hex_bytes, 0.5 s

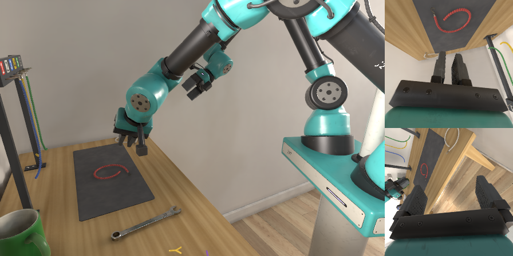R -16 194 1008, -76 60 -25, 18 56 81, 94. L -200 265 640, -47 79 40, -87 -35 -34, 16. Camera 397, 0 34 94, 100 1 0

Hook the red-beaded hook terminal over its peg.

800800800800800800000901699961869778387D5B
